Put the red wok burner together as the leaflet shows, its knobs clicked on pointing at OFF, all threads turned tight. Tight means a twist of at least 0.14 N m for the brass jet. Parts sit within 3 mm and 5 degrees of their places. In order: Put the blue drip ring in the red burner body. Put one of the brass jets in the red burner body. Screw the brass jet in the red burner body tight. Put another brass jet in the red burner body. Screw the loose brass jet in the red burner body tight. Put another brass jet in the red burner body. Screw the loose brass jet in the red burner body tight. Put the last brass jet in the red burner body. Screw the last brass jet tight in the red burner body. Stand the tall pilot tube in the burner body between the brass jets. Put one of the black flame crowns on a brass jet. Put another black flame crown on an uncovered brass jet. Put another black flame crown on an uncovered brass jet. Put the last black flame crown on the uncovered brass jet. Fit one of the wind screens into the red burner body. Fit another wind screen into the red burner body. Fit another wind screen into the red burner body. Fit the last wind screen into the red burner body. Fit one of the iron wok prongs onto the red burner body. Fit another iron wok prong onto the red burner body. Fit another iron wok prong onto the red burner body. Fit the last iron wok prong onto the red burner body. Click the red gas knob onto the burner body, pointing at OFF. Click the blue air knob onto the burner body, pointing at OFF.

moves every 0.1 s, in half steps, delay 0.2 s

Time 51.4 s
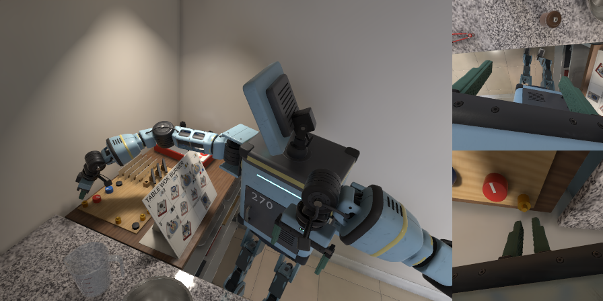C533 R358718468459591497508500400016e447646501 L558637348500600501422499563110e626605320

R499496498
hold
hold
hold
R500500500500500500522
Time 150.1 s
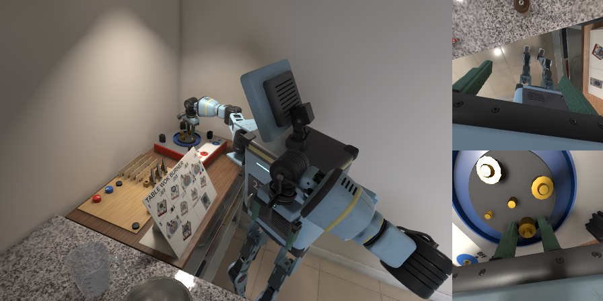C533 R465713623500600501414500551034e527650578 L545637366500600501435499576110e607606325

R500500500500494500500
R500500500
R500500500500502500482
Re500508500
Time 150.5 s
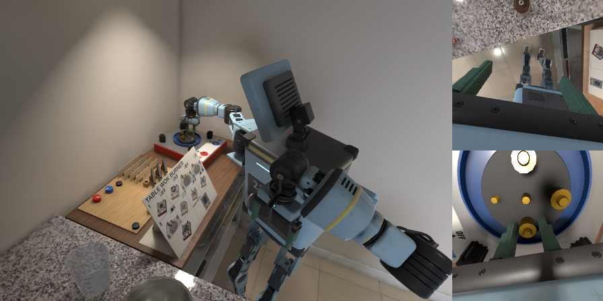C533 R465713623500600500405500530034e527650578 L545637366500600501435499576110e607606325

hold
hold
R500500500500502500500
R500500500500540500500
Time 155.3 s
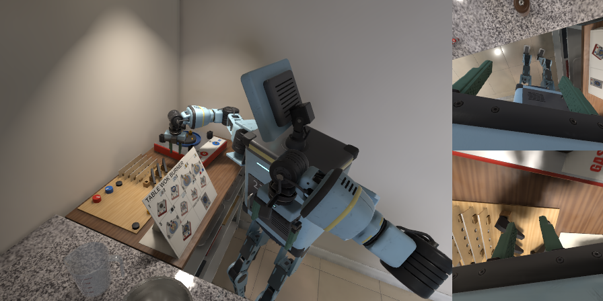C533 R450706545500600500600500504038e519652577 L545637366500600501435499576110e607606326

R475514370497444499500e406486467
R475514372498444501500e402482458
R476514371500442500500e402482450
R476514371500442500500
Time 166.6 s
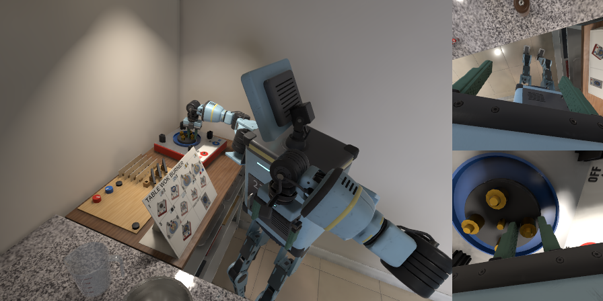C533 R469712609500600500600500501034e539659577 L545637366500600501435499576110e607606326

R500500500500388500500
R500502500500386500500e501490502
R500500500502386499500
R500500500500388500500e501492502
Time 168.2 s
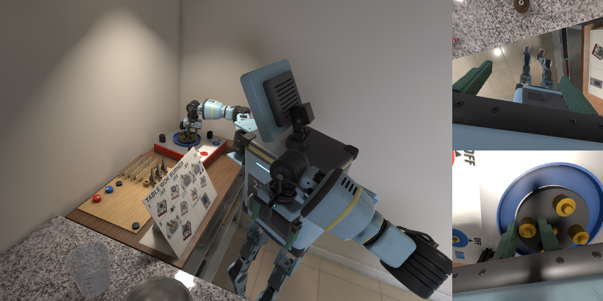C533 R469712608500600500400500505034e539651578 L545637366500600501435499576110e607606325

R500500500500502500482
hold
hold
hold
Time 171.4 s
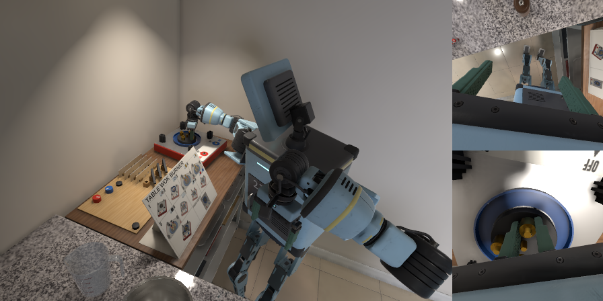C533 R469713608500600499490499401024e538667576 L545637366500600501435499576110e607606326

hold
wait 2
R500500500500498500510
hold
hold
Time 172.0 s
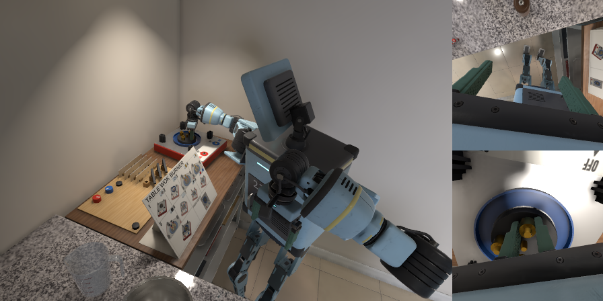C533 R469713608500600499489499401024e538666576 L545637366500600501435499576110e607606326

R500500500
R500500500501482502500
R500498500501438502500
R501498502502400499500e503482505
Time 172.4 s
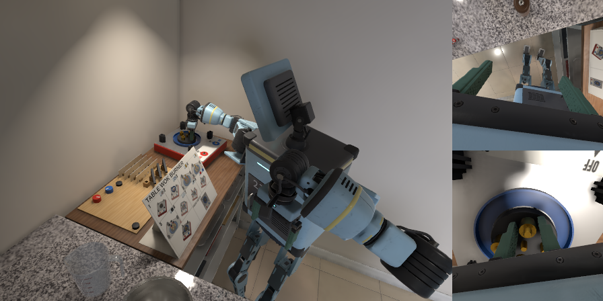C533 R469713608500600499492499400034e538666576 L545637366500600501435499576110e607606326

R498500501502386499500
R500502500500384500500e501486504
R500500500500384500500
R500500500502386499500e502484503
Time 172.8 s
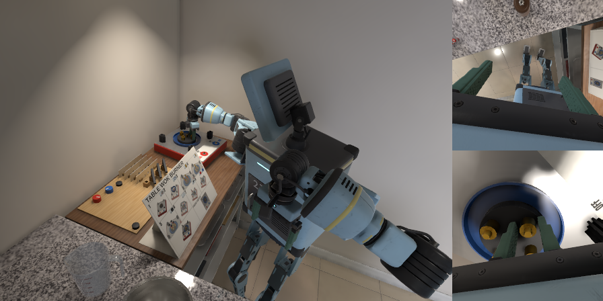C533 R469712608500600500561500420034e539662577 L545637366500600501435499576110e607606326

R500500500502386499500
R500500500500384500500e502486503
R500500500500384500500
R500500500500386500500e501490502
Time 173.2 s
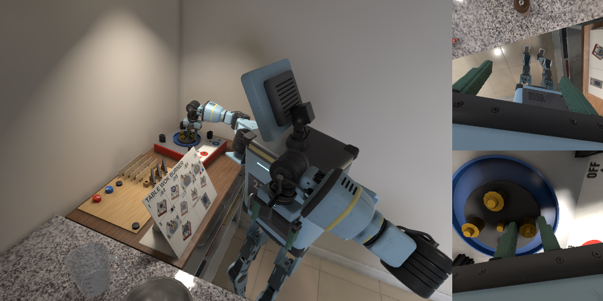C533 R469712608500600500600500495034e539659578 L545637366500600501435499576110e607606326

R500500500500384500500
R500500500500386500500e501490502
R500500500502386499500
R500500500502384499500e500492500
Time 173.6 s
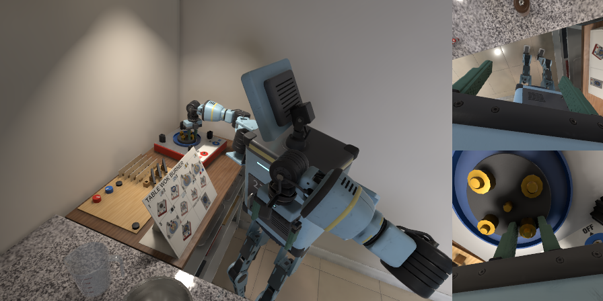C533 R469712609500600500568500574034e539656578 L545637366500600501435499576110e607605326

R500500500500384500500
R500500500500386500500e501494502
R500500500500386500500
R500500500500386500500e500494500
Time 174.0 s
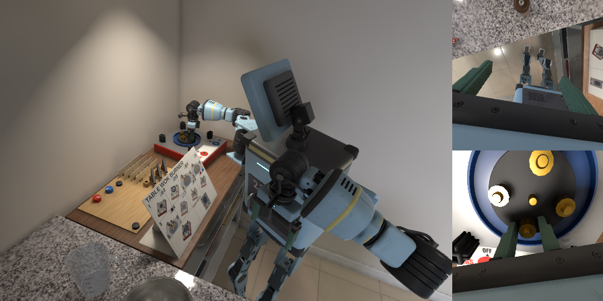C533 R469712608500600500487500599034e539654578 L545637366500600501435499576110e607606326

R500500500502384499500
R500500500500384500500e500496500
R502500499499386498500
R500500500502386499500e503496501
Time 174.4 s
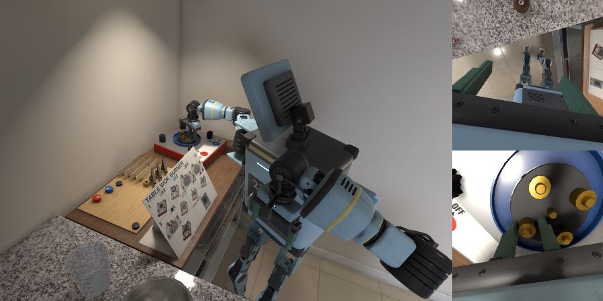C533 R469712608500600500416500554034e539652578 L545637366500600501435499576110e607606326

R500500500502384499500
R500500500500402500500e500498500
R500500500500448500500
hold
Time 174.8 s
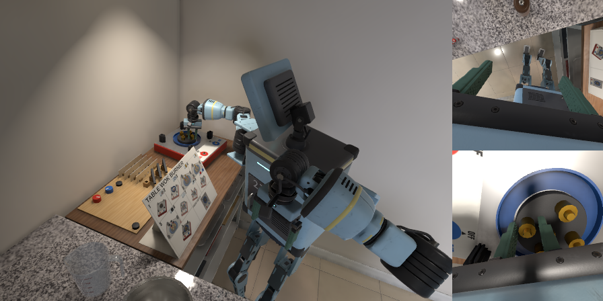C533 R469712608500600500404500472034e540651579 L545637366500600501435499576110e607606326

hold
hold
R500500500500500500482
hold
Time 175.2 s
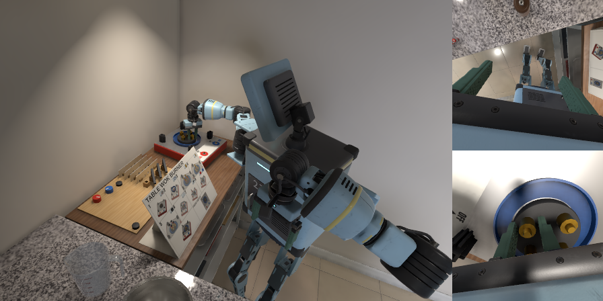C533 R469712608500600500409500459034e540651579 L545637366500600501435499576110e607606326

hold
hold
R500500500500518500500
R500500500500562500500
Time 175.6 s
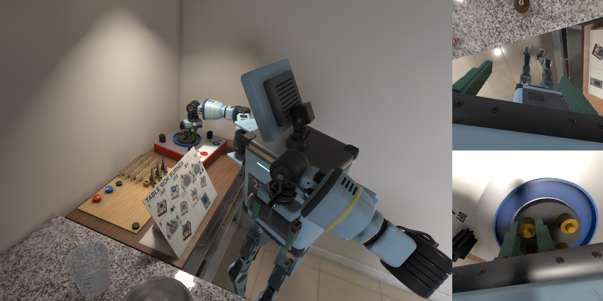C533 R469712608500600500409500459024e540651579 L545637366500600501435499576110e607606326

R500500500500600500500e500506500
R500500500498614501500
R500500500498616501500e500510500
R500500500500616500500
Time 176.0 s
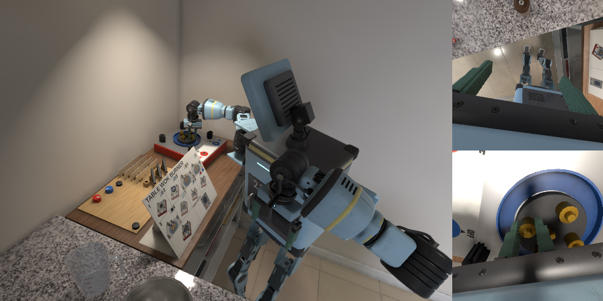C533 R469712608500600500401500510024e540651579 L545637366500600501435499576110e607605326

R500500500498614501500e499512498
R500500500498614501500
R498500501501616502500e502508499
R498500501501616502500
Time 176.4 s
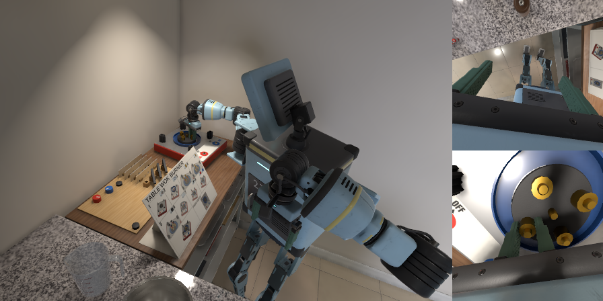C533 R470712608500600500444500583024e539653578 L545637366500600501435499576110e607606326

R498500501500616500500e499510498
R498500501501616502500
R498500501501614502500e503512498
R498500501499614503500
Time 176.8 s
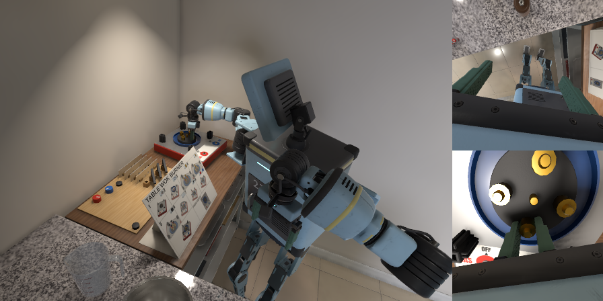C533 R470712608501600500528500596024e539655578 L545637366500600501435499576110e607606326

R498500501501616502500e501514497
R498500501500616500500
R498500501499616503500e501516497
R498500501501614502500
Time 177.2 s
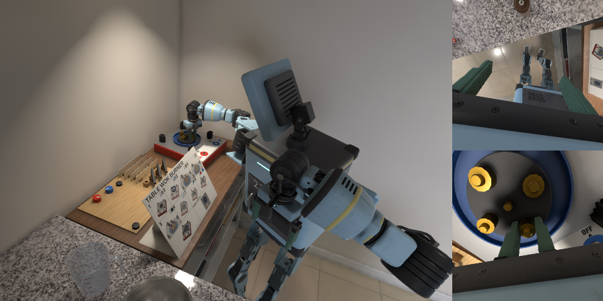C533 R469712608500600500591500541024e539658578 L545637366500600501435499576110e607606326

R498500501500614500500e498516497
R498500501499616503500
R499500503499616503500e499518496
R499500503501614502500
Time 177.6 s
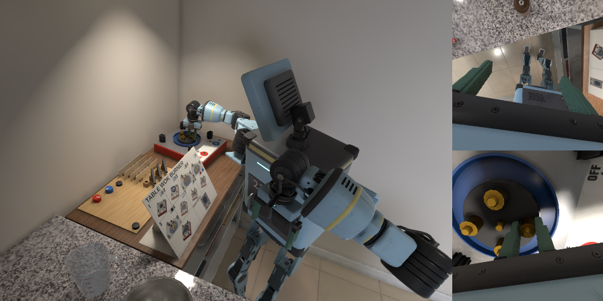C533 R469713608500600500590500457024e539661577 L545637366500600501435499576110e607605326

R499500503501616502500e497520495
R499498503499616503500
R499498503501596502500e497520495
R499498503501554502500
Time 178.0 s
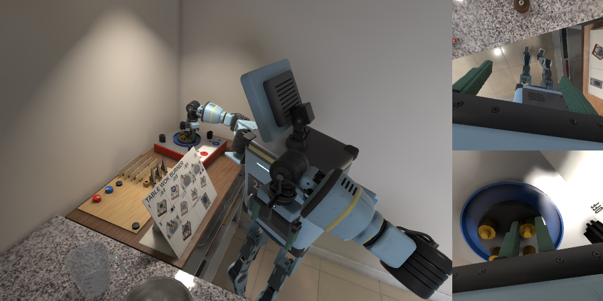C533 R469713608500600500525500403024e538665576 L545637366500600501435499576110e607606326

hold
hold
hold
R500500500500500500500
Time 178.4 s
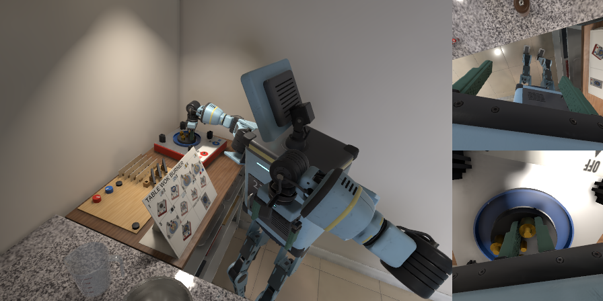C533 R469713608500600500490500400024e538666576 L545637366500600501435499576110e607606326

hold
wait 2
R501500502500500500510
hold
hold
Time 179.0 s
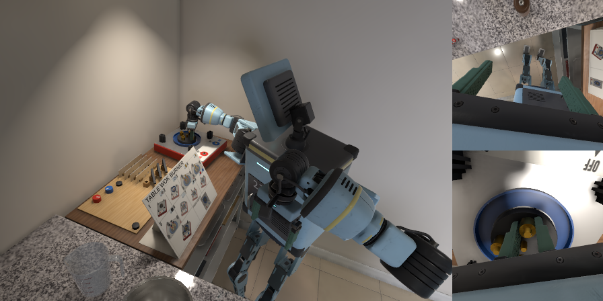C533 R469713608500600500490500401024e538666576 L545637366500600501435499576110e607606326

hold
R499500498500488500500
R499500498500446500500
R498498501500406500500e502486503
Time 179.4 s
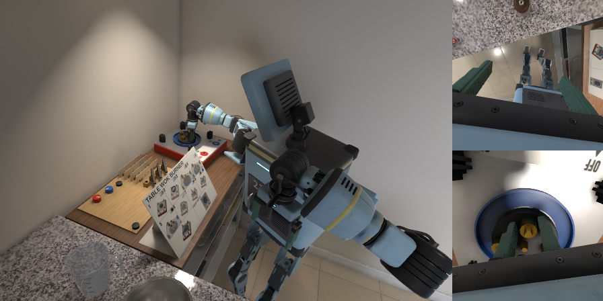C533 R470713608500600500491500400034e538666576 L545637366500600501435499576110e607606326

R500498500502390499500
R500500500502388499500
R500502500500386500500e505484504
R500500500500386500500
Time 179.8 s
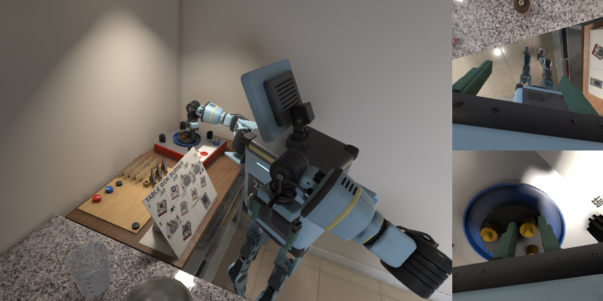C533 R469712608500600500556500417034e539662577 L545637366500600501435499576110e607606326

R500500500500388500500e504488502
R500500500500388500500
R500500500500386500500e501490502
R500500500502386499500
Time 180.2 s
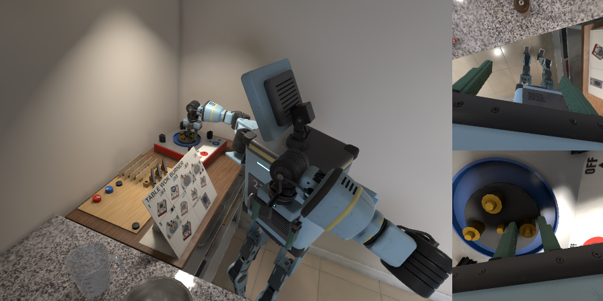C533 R469713608500600500599500488034e539659578 L545637366500600501435499576110e607606326

R500500500500388500500e501490502
R500500500500388500500
R500500500500386500500e501490502
R500500500500386500500
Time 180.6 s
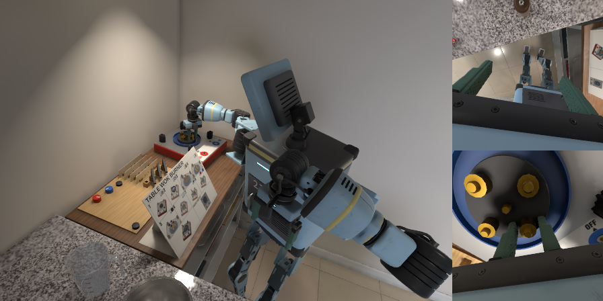C533 R469712608500600500574500567034e539656578 L545637366500600501435499576110e607606326

R500500500500388500500e500492500
R500500500502388499500
R500500500500386500500e500494500
R500500500500386500500
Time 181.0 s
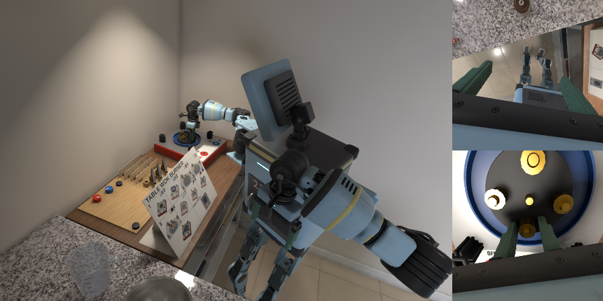C533 R469713608500600500498500600034e539654578 L545637366500600501435499576110e607606325

R500502500500386500500e501496502
R500500500500386500500
R500500500500388500500e500496500
R500500500502398499500
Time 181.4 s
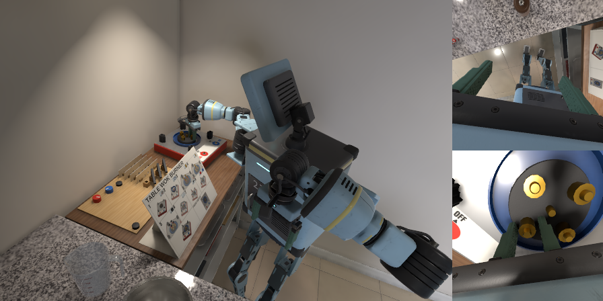C533 R469713608500600500422500563034e539652579 L545637366500600501435499576110e607605326

R500500500500440500500
R500500500500480500500
hold
R500500500
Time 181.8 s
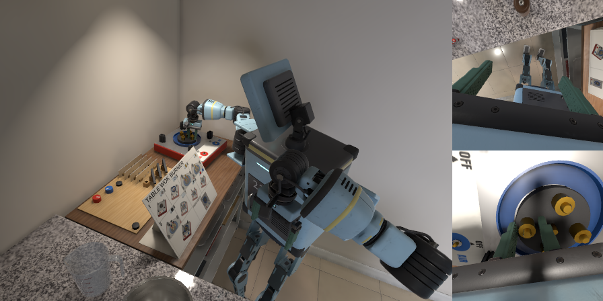C533 R469713608500600500400500510034e539651578 L545637366500600501435499576110e607606326

R500500500500500500482
hold
hold
hold
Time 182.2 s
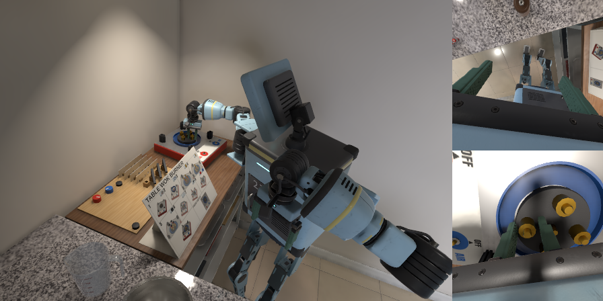C533 R469713608500600500400500509025e539651578 L545637366500600501435499576110e607606326

R500500500500510500500
R500500500500552500500e500508500
R500500500500592500500
R500500500498610501500e500508500
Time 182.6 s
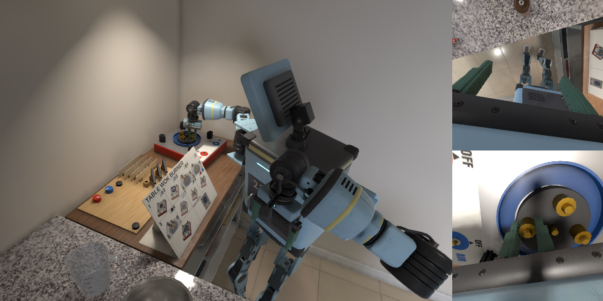C533 R469713608500600500402500517024e539652578 L545637366500600501435499576110e607606326

R500500500498612501500
R500500500500612500500e501510497
R498500501500612500500
R498500501501614502500e502512499
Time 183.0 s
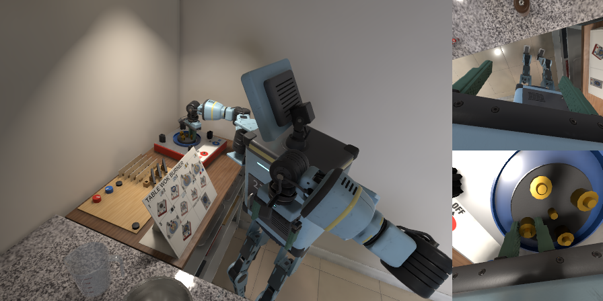C533 R470713608500600500445500584024e539653578 L545637366500600501435499576110e607606326

R498500501501614502500
R498500501498612501500e502510499
R498500501501612502500
R498500501501612502500e501512497
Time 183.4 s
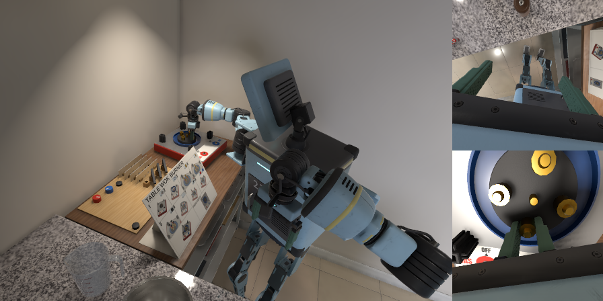C533 R470713608500600500528500596024e539655578 L545637366500600501435499576110e607606326

R498500501499612503500
R498498501501612502500e501514497
R498498501501614502500
R498498501499614503500e499516498
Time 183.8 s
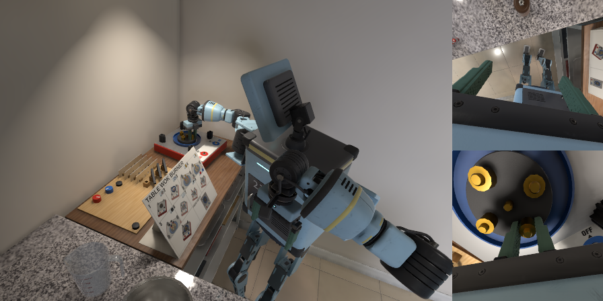C533 R469713608500600500590500543024e539658578 L545637366500600501435499576110e607606326

R498498501499612503500
R499498503501614502500e498516497
R500498500500604500500
R499498498498562501500
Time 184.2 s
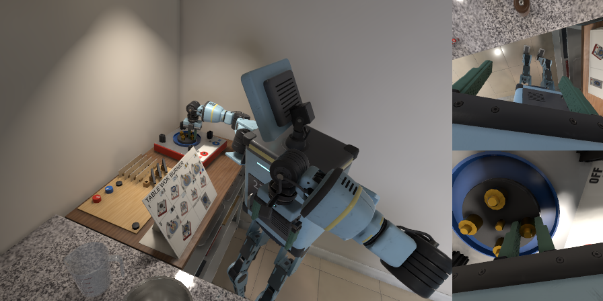C533 R470713608500600500592500461025e539661577 L545637366500600501435499576110e607606326

R497500499498522501500
hold
hold
R498500501501502502514
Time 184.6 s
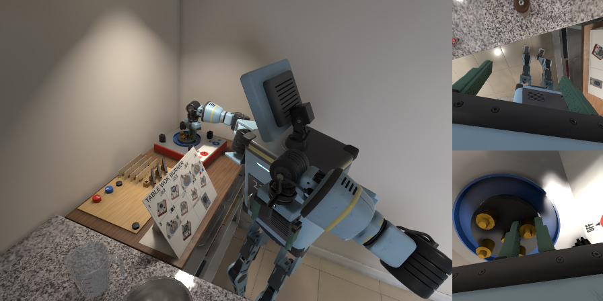C533 R470713608500600500571500429024e539661577 L545637366500600501435499576110e607606326

hold
R500500500
hold
R500494500
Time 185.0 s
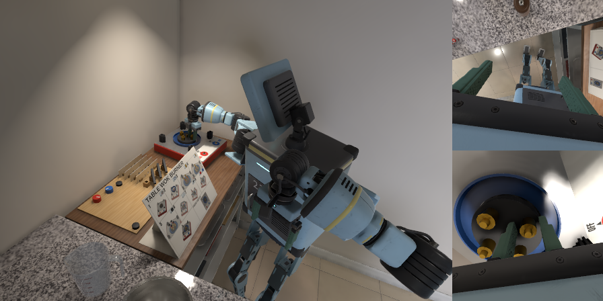C533 R469713609499600500570500429038e539662577 L545637366500600501435499576110e607606326

R500472500
R500452500e498484504
R502448499e498484504
R499454491499496498500e499482503
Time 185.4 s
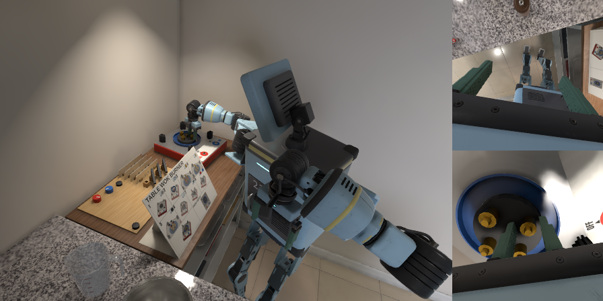C533 R469709609499600500570501429038e539660577 L545637366500600501435499576110e607606326

R492464462497480499500e505474504
R484476429497462502500e512474504
R478494402497450502500e508490502
R475508387495444503500e499506498
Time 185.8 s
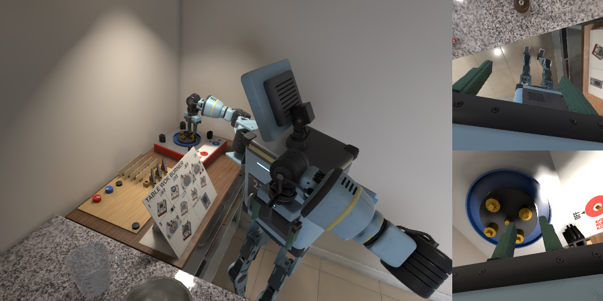C533 R468699603499600499577500437038e540655578 L545637366500600501435499576110e607606326

R473514381494442502500e489512498
R473514381494440502500e477512498
R473512381493440500500e468510500
R476514381493440500500e458506499
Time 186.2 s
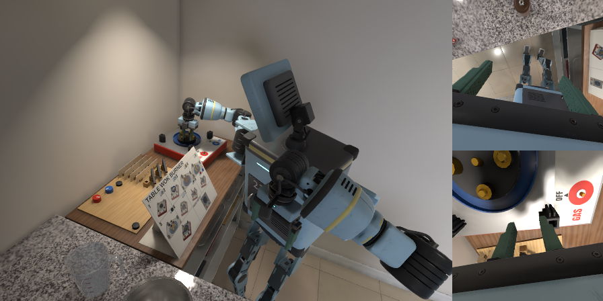C533 R462701578499600496597500474038e538656578 L545637366500600501435499576110e607606326

R476514381493442500500e450502497
R474512382493442500500e441500494
R475512384493440497500e432496492
R477512383493440497500e422494487
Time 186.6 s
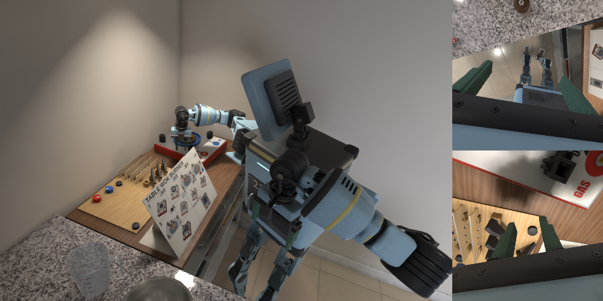C533 R457704552502600491598500519038e527657577 L545637366500600501435499576110e607606326

R477512383493442497500e416490482
R477514383495442496500e405484473
R476514386495442496500e402478465
R476512386495442496500e398472455
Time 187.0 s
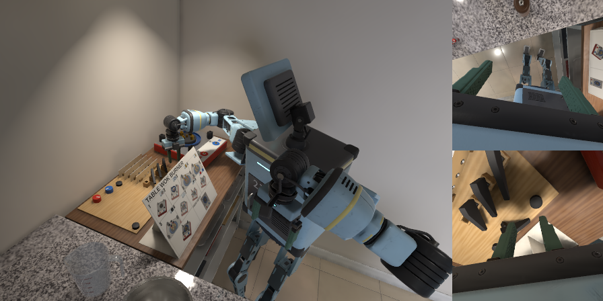C533 R451706527509599489579500561038e508654573 L545637366500600501435499576110e607606326

R480512391497444495500e399470447
R479514401497448495500
R485528423498460497500
R489532447497474499500
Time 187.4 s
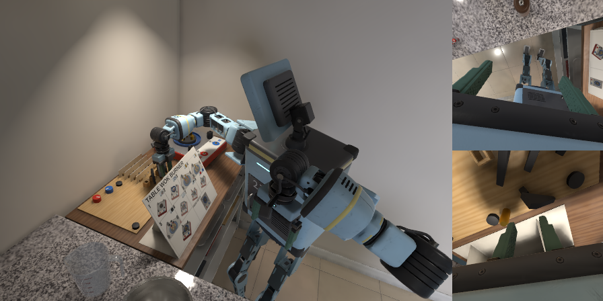C533 R446709502517598492546499589038e486648561 L545637366500600501435499576110e607606325

R496522476497488499500
R499508496
hold
hold
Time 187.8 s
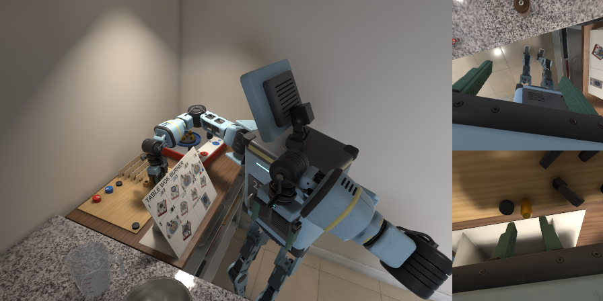C533 R444714493520598494530500595038e479646556 L545637366500600501435499576110e607606325

R500516500
R502534499
R502542499
R502540499
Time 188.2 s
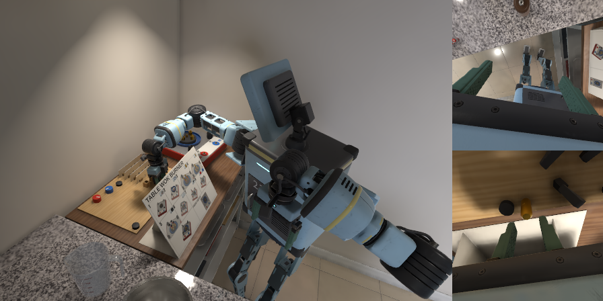C533 R445717493520598493530500595038e479646555 L545637366500600501435499576110e607606325

R500534500
R500526500
R500514500
hold
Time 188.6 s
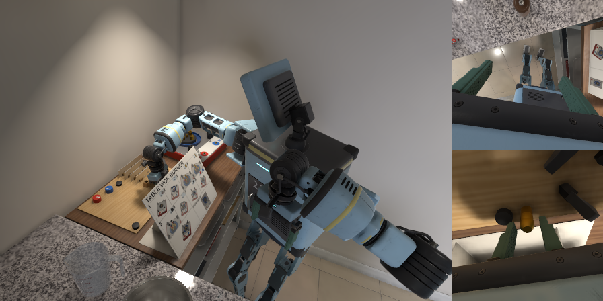C533 R445725493520598493530500595038e477646554 L545637366500600501435499576110e607606325

hold
R501500502500500500473
hold
R500500500
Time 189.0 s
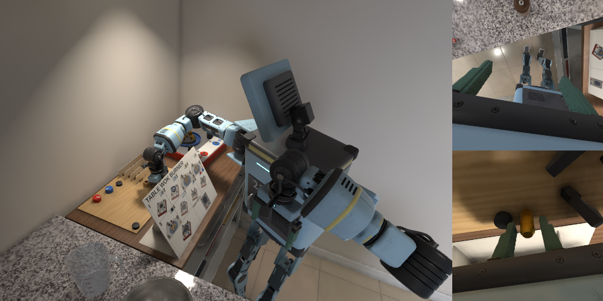C533 R445726493520598493530500595037e477646554 L545637366500600501435499576110e607606326

hold
R500494500
R501458502500498500500
R500420507500496500500
